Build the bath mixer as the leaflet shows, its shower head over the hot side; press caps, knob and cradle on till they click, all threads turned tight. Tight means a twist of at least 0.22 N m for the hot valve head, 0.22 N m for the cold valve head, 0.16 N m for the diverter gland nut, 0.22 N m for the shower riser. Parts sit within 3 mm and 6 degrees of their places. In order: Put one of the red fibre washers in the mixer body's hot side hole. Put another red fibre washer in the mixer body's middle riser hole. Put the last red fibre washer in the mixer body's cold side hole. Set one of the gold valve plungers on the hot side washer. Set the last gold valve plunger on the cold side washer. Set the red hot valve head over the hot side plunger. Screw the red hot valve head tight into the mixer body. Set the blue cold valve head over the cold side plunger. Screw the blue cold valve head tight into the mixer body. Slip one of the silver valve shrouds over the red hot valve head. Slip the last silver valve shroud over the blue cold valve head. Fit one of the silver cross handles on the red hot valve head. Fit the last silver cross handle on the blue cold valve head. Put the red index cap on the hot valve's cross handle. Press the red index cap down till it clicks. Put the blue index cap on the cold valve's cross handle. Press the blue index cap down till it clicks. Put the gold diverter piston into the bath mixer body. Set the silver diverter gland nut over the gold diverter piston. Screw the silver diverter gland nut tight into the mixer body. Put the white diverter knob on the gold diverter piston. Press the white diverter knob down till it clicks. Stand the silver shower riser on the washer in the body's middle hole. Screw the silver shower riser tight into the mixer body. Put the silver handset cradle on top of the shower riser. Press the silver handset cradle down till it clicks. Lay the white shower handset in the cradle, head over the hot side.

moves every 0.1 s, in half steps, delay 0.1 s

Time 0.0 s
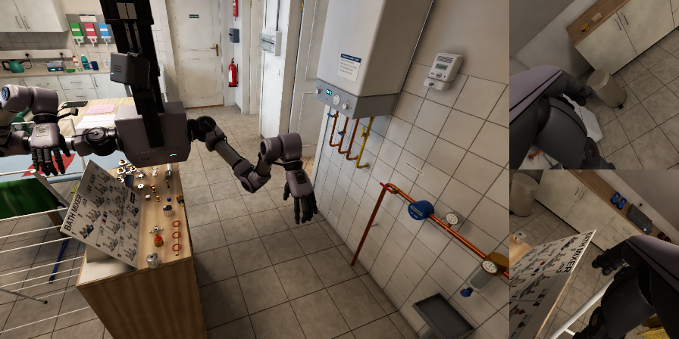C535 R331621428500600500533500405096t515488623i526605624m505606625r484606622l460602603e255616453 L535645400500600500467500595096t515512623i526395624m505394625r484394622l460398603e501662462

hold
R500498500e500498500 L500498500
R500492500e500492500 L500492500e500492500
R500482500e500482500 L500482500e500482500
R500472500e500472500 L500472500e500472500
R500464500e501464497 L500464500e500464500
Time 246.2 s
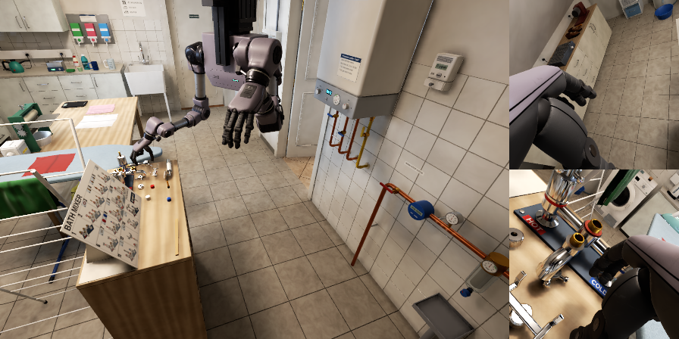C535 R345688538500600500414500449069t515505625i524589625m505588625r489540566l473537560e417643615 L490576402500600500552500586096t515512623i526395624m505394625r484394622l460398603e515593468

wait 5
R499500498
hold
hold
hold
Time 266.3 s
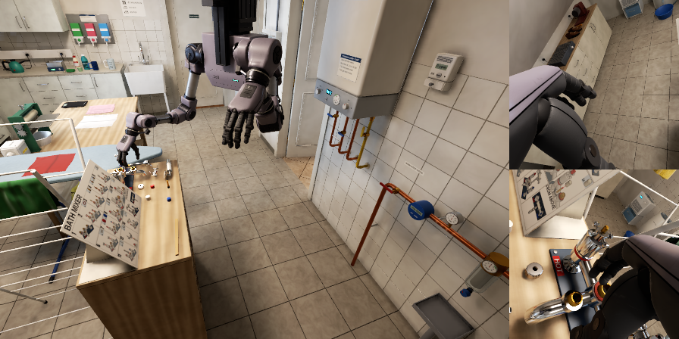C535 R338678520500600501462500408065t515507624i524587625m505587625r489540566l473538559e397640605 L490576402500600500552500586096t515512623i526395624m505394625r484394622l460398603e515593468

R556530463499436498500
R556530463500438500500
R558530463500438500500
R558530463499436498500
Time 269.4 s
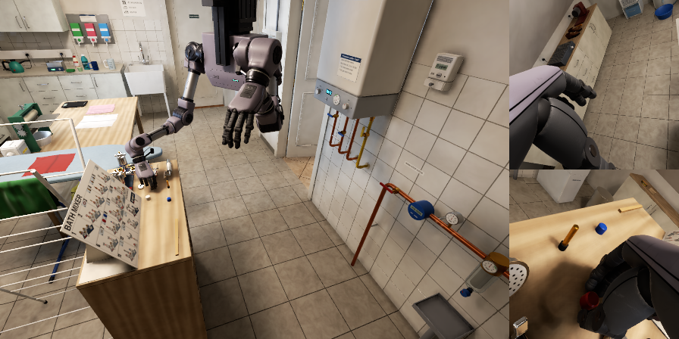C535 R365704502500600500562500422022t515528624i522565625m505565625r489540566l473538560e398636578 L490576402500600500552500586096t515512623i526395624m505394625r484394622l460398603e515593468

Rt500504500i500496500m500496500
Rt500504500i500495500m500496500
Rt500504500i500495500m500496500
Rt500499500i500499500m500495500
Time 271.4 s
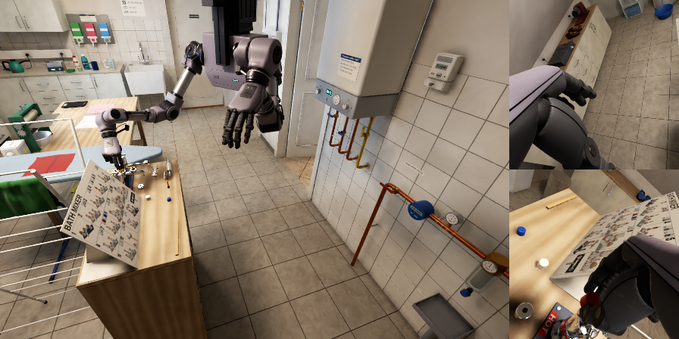C535 R336665493500600500538500407013t515532624i522561625m505560625r488542556l472539552e381626573 L490576402500600500552500586096t515512623i526395624m505394625r484394622l460398603e515593468

R471486492
hold
R500500500501500502500
hold
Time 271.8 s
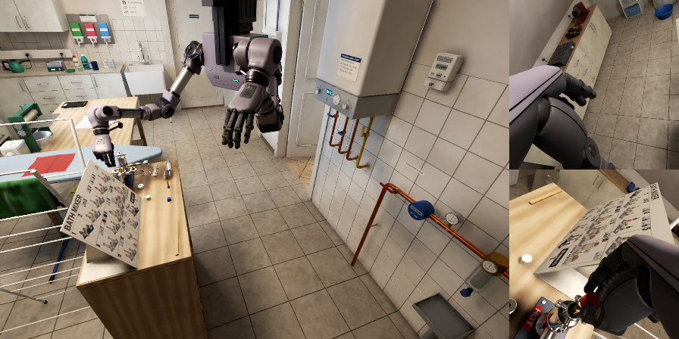C535 R331662492500600500533500406013t515532624i522561625m505560625r488542556l472540552e377622570 L490576402500600500552500586096t515512623i526395624m505394625r484394622l460398603e515593468

hold
R498506501497500497500
R497512503496500493500
R497518503
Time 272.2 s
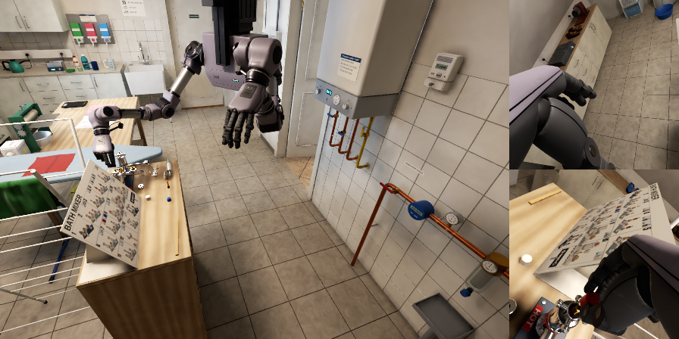C535 R331664492502600499533498406013t515532624i522561625m505560625r488542556l472540552e376622571 L490576402500600500552500586096t515512623i526395624m505394625r484394622l460398603e515593468

R498522501
R502524499
R501524502
R500522500
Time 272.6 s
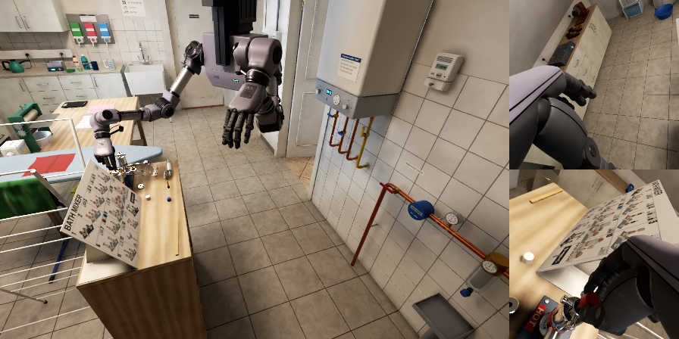C535 R331668492503600498533497406013t515532624i522561625m505560625r488542556l472540552e376622571 L490576402500600500552500586096t515512623i526395624m505394625r484394622l460398603e515593468

R500518500
R500512500
R500504500
hold
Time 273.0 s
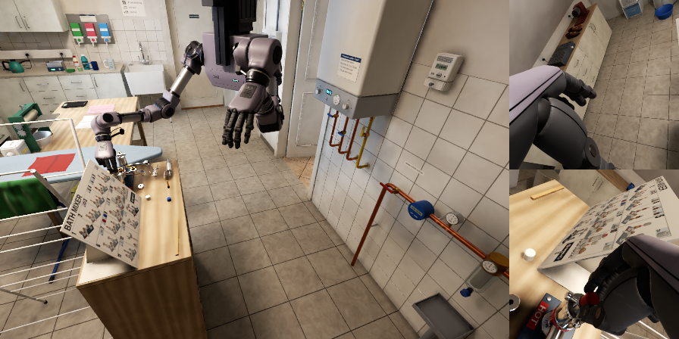C535 R331671492503600498533497406013t515532624i522561625m505560625r488542556l472540552e376622570 L490576402500600500552500586096t515512623i526395624m505394625r484394622l460398603e515593468

hold
Rt501506499i500496499m500497499r500501500l500501499
Rt500502500i500499500m500499500l500500499
Rt500499500i500501500m500501500r500499500l500499500
Rr500499500l500499501
Rt500499500i500501500m500501500
Rt500499500i500501500m500501500
Rt500497500i500503500m500503500
Rt500493500i501507500m500508500r500499503l500500502
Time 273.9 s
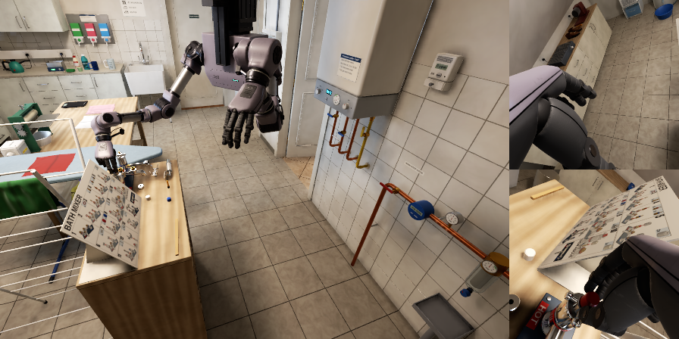C535 R331671492503600498533497406017t515530624i522563625m505562625r488542556l472539552e376622571 L490576402500600500552500586096t515512623i526395624m505394625r484394622l460398603e515593468

Rt500494500m500507500r500499505l500499505
Rr500499505
Ri500502500r500499506l500499505
Rr500500505
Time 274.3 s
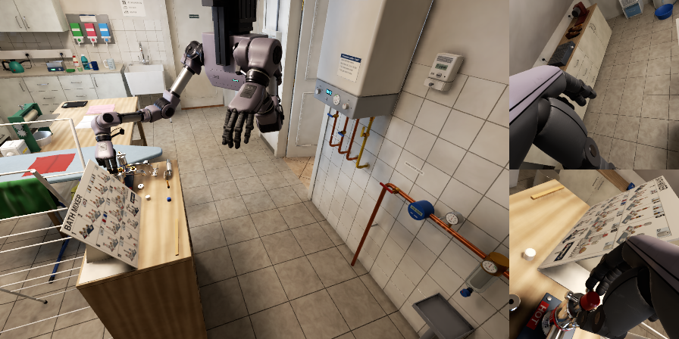C535 R331671492503600498533497406030t515524624i522569625m505569625r489540561l473538556e376622571 L490576402500600500552500586096t515512623i526395624m505394625r484394622l460398603e515593468

R500498500r500500504
R500492500l500500501
R500486500r500500501
R500478500
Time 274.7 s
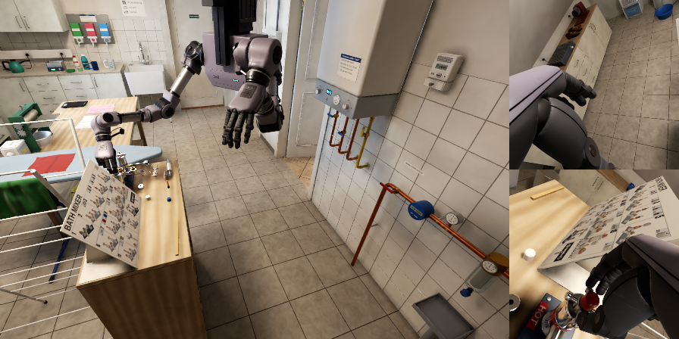C535 R331670492503600498533497406031t515524624i523570625m505570625r489540565l473538559e376622571 L490576402500600500552500586096t515512623i526395624m505394625r484394622l460398603e515593468

R499474502
R492478508
R485488515
R483496519
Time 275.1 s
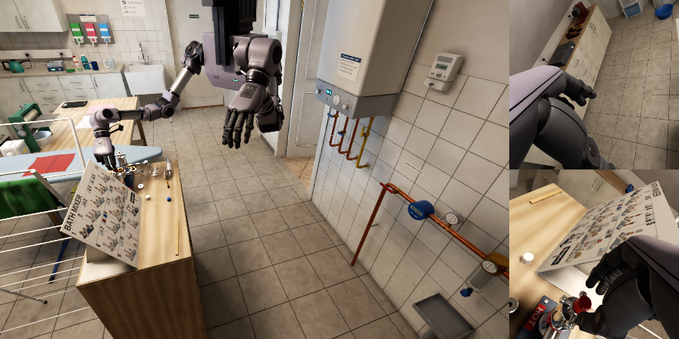C535 R330666492503600498533497406031t515524624i523570625m505570625r489540566l473538559e375622572 L490576402500600500552500586096t515512623i526395624m505394625r484394622l460398603e515593468

R483502519
R487508514
R495514505
R502516501
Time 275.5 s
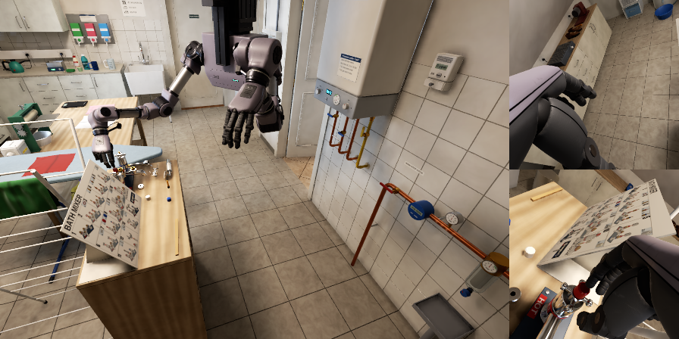C535 R327666496503600498533497406031t515524624i523570625m505570625r489540566l473538559e373622574 L490576402500600500552500586096t515512623i526395624m505394625r484394622l460398603e515593468

R505518503
R505520505
R508526508
R509530510
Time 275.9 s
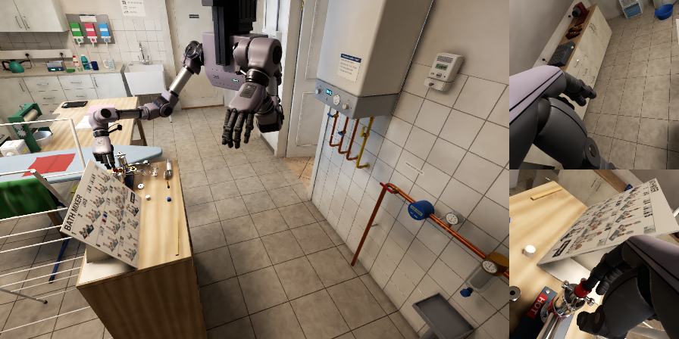C535 R327667496503600497533496406030t515524624i522569625m505570625r489540566l473538559e373622575 L490576402500600500552500586096t515512623i526395624m505394625r484394622l460398603e515593468

R510532512504500499500i500502501
R510532514
R510530514i500504502
R507520510
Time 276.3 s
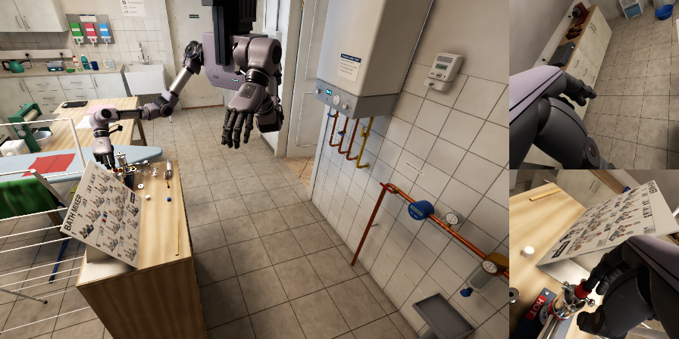C535 R327668496503600495532494406030t515524624i522568624m505570625r489540566l473538559e374623576 L489576402500600500552500586096t515512623i526395624m505394625r484394622l460398603e515593468

R502510508
R501502504i500504502
R502494499
R506490492
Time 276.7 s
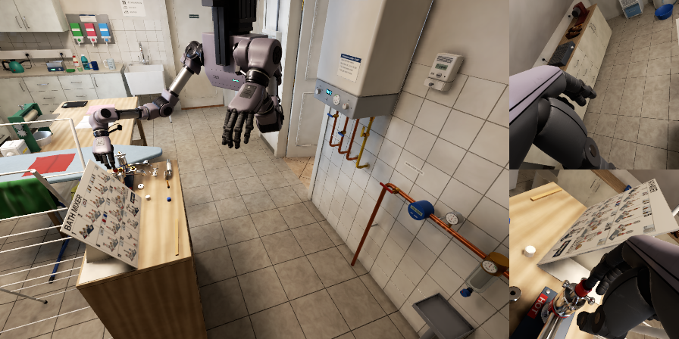C535 R327667496504600497532496406031t515524624i523571626m505570625r489540566l473538559e373622575 L490576402500600500552500586096t515512623i526395624m505394625r484394622l460398603e515593468

R512488484i500499499
R517494479i500498499
R519502478i500498499
R513514486
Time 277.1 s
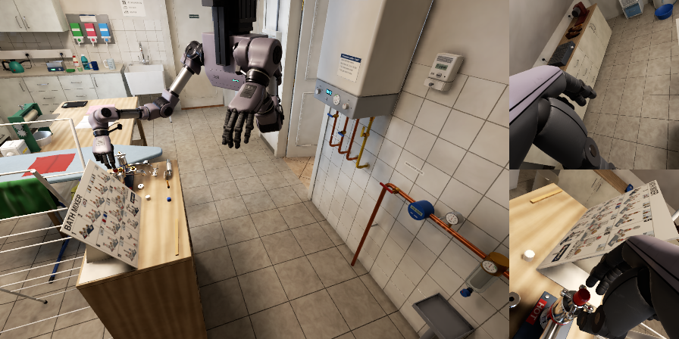C535 R330666493504600498533497406031t515524624i523571626m505570625r489540566l473538559e375622571 L490576402500600500552500586096t515512623i526395624m505394625r484394622l460398603e515593468

R505524496
R500526500
R500520500
R500512500
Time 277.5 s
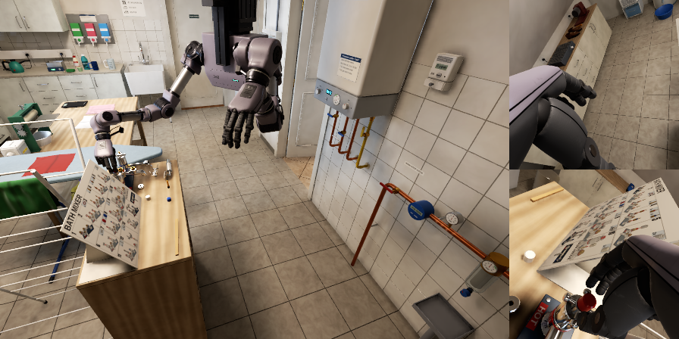C535 R331670492503600498533497406031t515524624i523570625m505570625r489540566l473538559e376622571 L490576402500600500552500586096t515512623i526395624m505394625r484394622l460398603e515593468

hold
hold
hold
Rt500503500i500496500m500497500
Rt500505500i499494500m500496500
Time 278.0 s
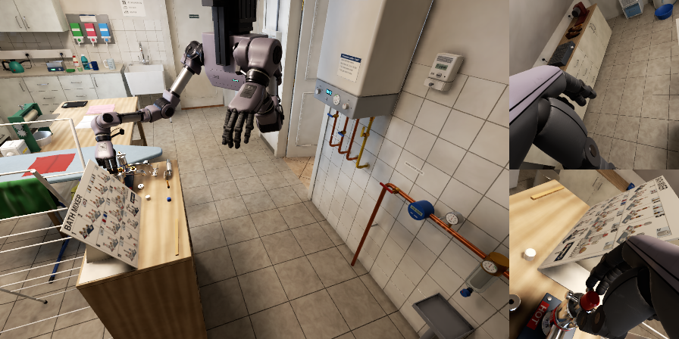C535 R331671492503600498533497406031t515524624i523570625m505570625r489540566l473538559e376622570 L490576402500600500552500586096t515512623i526395624m505394625r484394622l460398603e515593468

Rm500496500
Rt500504500i499494500m500496500
Rt500504500i499494500m500496500
Rt500504500i499494500m500496500
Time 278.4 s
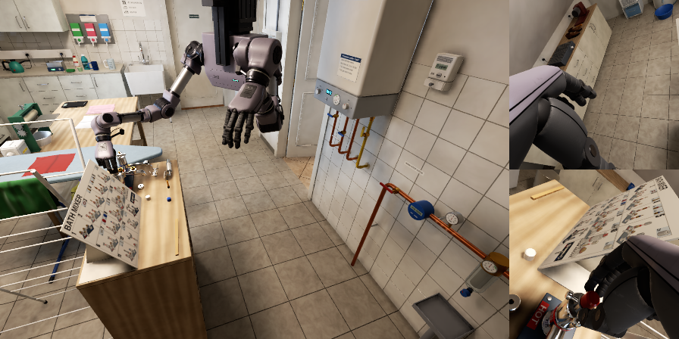C535 R331671492503600498533497406021t515529624i522564626m505565625r489540566l473538559e376622570 L490576402500600500552500586096t515512623i526395624m505394625r484394622l460398603e515593468

Rt500504500i500499499m500496500
R500500500t500504500m500496500
Rt500501500i500497499m500501500
Rt501505499i499493499m500498499
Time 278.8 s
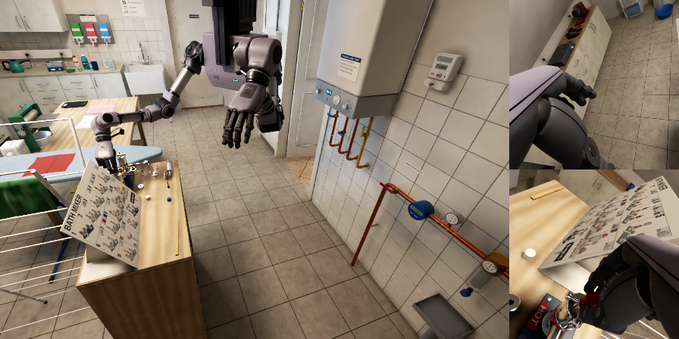C535 R331671492503600498533497406015t515532625i522562625m505561625r489540566l473538559e376622570 L490576402500600500552500586096t515512623i526395624m505394625r484394622l460398603e515593468

Rt501509497i499492498m500496498r500500497l500500497
hold
R498498501t501510497i499493498m500495498r500500497
R498492499r500500497l500500498
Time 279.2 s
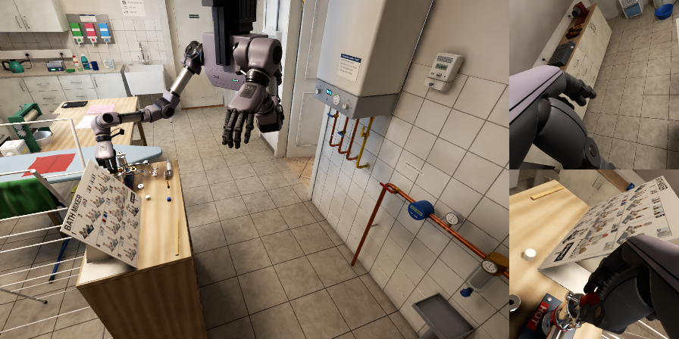C535 R331671492503600498533497406013t515533624i522560625m505561625r489540563l473538556e376622570 L490576402500600500552500586096t515512623i526395624m505394625r484394622l460398603e515593468

Rl500500498
R498492499t501511497i499492498r500500497l500500498
Rt502512496i499491497m500494498r500501497l500501498
Rt502513496l500501498
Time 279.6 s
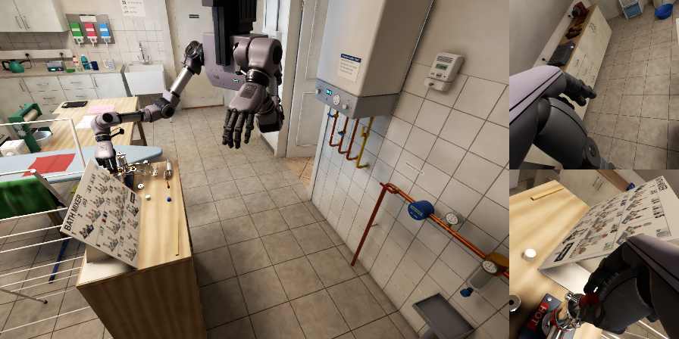C535 R331671492504600498533497406013t515533624i522560626m505561625r489540560l473538555e376622570 L490576402500600500552500586096t515512623i526395624m505394625r484394622l460398603e515593468

Rr500501497l500501498
R498494499t501506499i500495499m500497499r500500499l500500499
R499496498t499500500i500501500m500501500r500499501l500499501
R500496500t500499500r500499502
Ri500501500m500501500
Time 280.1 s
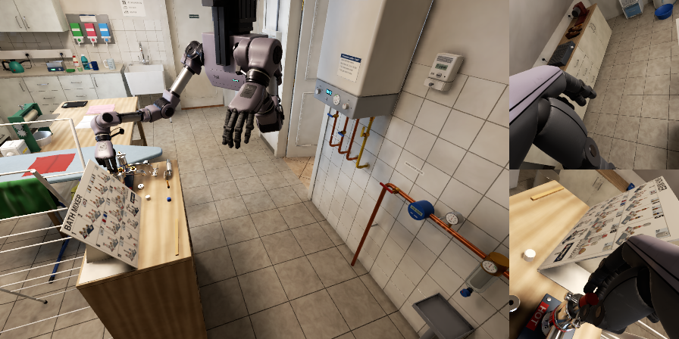C535 R331670492503600498533497406015t514531625i522561626m505561625r488541558l473538553e376622570 L490576402500600500552500586096t515512623i526395624m505394625r484394622l460398603e515593468

Rt500500499i500501500m500501500
Rt500499500i500501500m500502500
R500494500t500495500i500505500m500505500r500500501l500500501
R500482500t500492500i501509499m500508500r500500504l500500503
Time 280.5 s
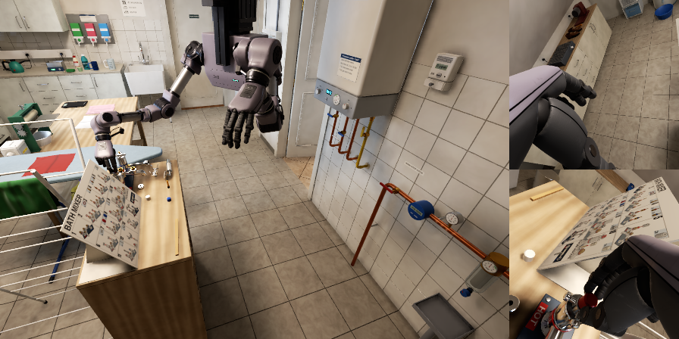C535 R331670492503600498533497406019t514530624i522564626m505564625r489540559l473538554e376622570 L490576402500600500552500586096t515512623i526395624m505394625r484394622l460398603e515593468

R500474500r500500505l500500504
R500474500t501496500i500504500r500500505l500500504
R500480500i500501500
Rr500500502l500500502
